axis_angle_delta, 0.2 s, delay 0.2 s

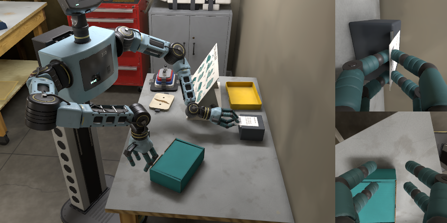R 451 -187 970, 0 0 -100, -100 -1 0, 40, tips 19 -28 131, 19 28 131, -19 28 131, -19 -28 131. L 627 370 877, 89 41 -21, 19 9 98, 0, tips 19 5 130, 19 -6 130, -19 -5 131, -19 6 131. Base. Camera 983 -893 1826, -42 70 -58, 86 50 -1

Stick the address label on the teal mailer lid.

right position: 0.0 0.1 0.0; gripper: 4.0; thumb: 0.0 0.0 0.0; index: 0.0 -0.1 0.0; middle: 0.0 0.0 0.0; ring: 0.0 0.0 0.0
left position: -1.6 -0.7 0.8; rotation: -0.83 0.55 0.13 0.1; thumb: 0.0 -1.4 -0.7; index: 0.0 2.0 -1.2; middle: 0.0 2.3 -1.4; ring: 0.0 -2.2 -1.3
base: 0.0 0.0 0.0
